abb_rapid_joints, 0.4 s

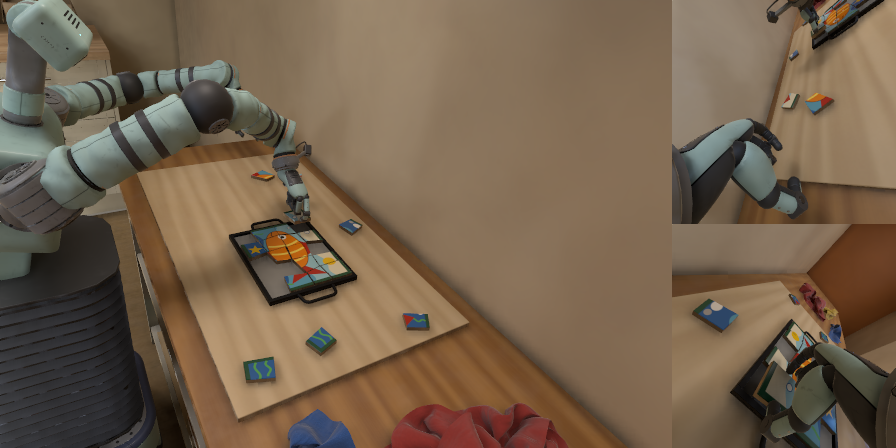R joints 135 36 -131 76 145 -104 173, 612 -190 54, 0 0 -100, -3 -100 0, 27, tips 13 12 91, 13 66 92, 5 38 52. L joints 82 66 -47 80 120 -80 1, 653 238 76, -1 -1 -100, -62 78 0, 27, tips 13 -12 91, 13 -66 92, 6 -37 62. Torso joints 123. Base. Camera 193 -1001 627, 46 70 -54, 86 -49 10
T_ROB_R: MoveAbsJ [135.4,35.9,-131.2,76.3,145.5,-103.9,173.0], vmax, fine, tool0;
T_ROB_R: g_MoveTo 27.4;
T_ROB_R: Set_thumb [13.3,12.1,91.2];
T_ROB_R: Set_index [13.0,66.4,91.7];
T_ROB_R: Set_middle [5.2,37.9,52.4];
T_ROB_L: MoveAbsJ [82.1,65.5,-46.7,79.8,120.2,-80.0,0.9], vmax, fine, tool0;
T_ROB_L: g_MoveTo 26.5;
T_ROB_L: Set_thumb [13.1,-12.1,90.9];
T_ROB_L: Set_index [13.4,-65.8,92.0];
T_ROB_L: Set_middle [5.5,-36.7,61.8];
Set_torso [123.2];
Set_base [0.0,0.0,0.0];

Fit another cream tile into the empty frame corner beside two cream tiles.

T_ROB_R: MoveAbsJ [134.7,33.4,-135.0,72.6,149.3,-103.1,173.2], vmax, fine, tool0;
T_ROB_R: g_MoveTo 12.0;
T_ROB_R: Set_thumb [13.1,19.1,89.8];
T_ROB_R: Set_index [14.0,58.6,89.7];
T_ROB_R: Set_middle [5.2,37.4,53.1];
T_ROB_L: MoveAbsJ [82.0,65.5,-46.7,79.8,120.2,-79.9,0.9], vmax, fine, tool0;
T_ROB_L: g_MoveTo 26.9;
T_ROB_L: Set_thumb [12.4,-11.7,90.9];
T_ROB_L: Set_index [13.4,-65.4,92.1];
T_ROB_L: Set_middle [5.6,-36.9,61.7];
Set_base [0.0,-0.1,0.0];
